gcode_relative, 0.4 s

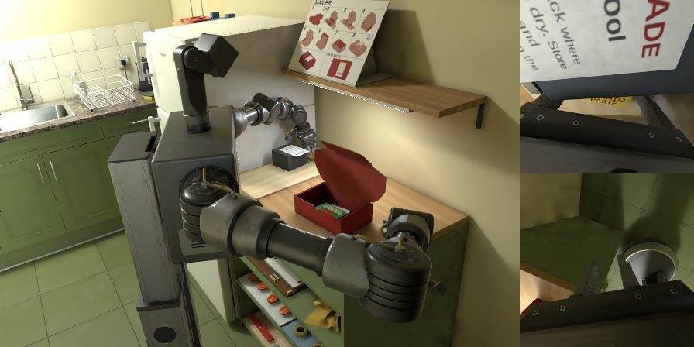R 500 -217 55, 13 24 -96, -54 -79 -28, 35. L 456 812 27, 25 6 -97, -24 97 0, 110. Base. Camera 158 -1030 843, 3 90 -43, 99 -7 -8

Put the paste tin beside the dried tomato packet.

T2 G91 G1 X0.0 Y-0.2 Z-1.0 A0.0 B0.0 C0.0 S79.6
